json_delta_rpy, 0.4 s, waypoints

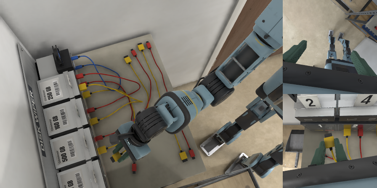R 567 -316 121, 56 -9 -82, -16 -99 0, 23. L 292 199 385, 0 0 -100, 0 -100 0, 110. Camera 599 -167 1030, -23 -27 -93, -75 66 0

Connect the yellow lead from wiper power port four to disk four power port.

{"right": {"position": {"x": -2.8, "y": -46.0, "z": 4.2}, "rotation": {"roll": -0.2, "pitch": 0.3, "yaw": -12.8}, "grip": 0.00}, "left": {"position": {"x": 0.1, "y": -0.1, "z": 0.0}}}
